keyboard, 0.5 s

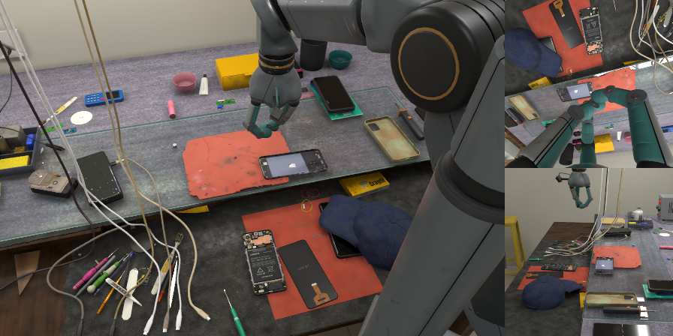R 41 550 626, 0 100 0, -86 0 51, 13, tips 0 20 138, 11 6 135, -10 3 135. Camera 1577, 0 72 69, 100 0 0

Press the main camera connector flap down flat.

> x3 thumb 0 0 -2 index 3 2 -6 middle -3 1 -5
